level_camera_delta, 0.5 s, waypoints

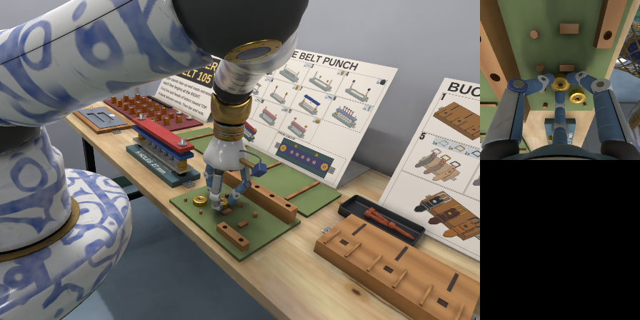R -2 363 538, -1 100 0, -97 -1 -24, 23, tips 0 -19 146, 18 10 146, -17 10 146. Base. Camera 386, 4 44 90, 99 -10 0

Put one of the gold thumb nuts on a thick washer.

R500468500500494500486t500518490i476486485m524486484 B500500500
